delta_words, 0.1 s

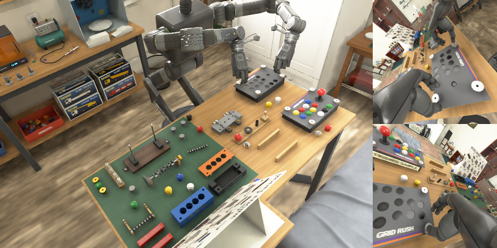R 202 842 1149, 0 100 1, 10 1 -100, 33, tips 15 23 125, 24 71 125, 7 71 125, -10 40 66, -22 39 60. L 404 843 1211, 0 100 0, 57 0 82, 32, tips 16 -23 124, 24 -70 125, 6 -71 125, -10 -40 66, -22 -39 60. Base. Camera 1735, -7 70 71, 99 10 0

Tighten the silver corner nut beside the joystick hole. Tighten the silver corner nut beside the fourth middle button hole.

R right 5 up 4 near 6 ccw 10 open 1t500500500i500500500m500500500r500500500l500500499 L left 5 up 4 away 6 tipnear 1 ccw 10t500500500i500500500m499501500r500500500l500500500 B500500500
